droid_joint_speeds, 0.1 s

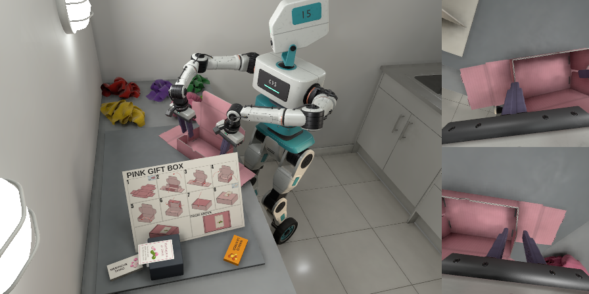R joints 97 22 -98 63 104 -99 32, 529 -171 963, -21 -3 -98, 14 -99 0, 40. L joints 107 26 -109 91 109 -69 68, 496 66 964, 4 -18 -98, 14 -97 18, 0. Torso joints 366. Base. Camera 1261 909 1932, -52 -58 -63, -78 63 6

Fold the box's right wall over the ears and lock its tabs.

[-0.22, -0.01, -0.03, 0.00, -0.13, 0.20, 0.00, 0.69, 0.02, -0.01, 0.02, -0.02, 0.02, -0.03, -0.01, 1.00, 0.002, 0.000, 0.000, 0.00]
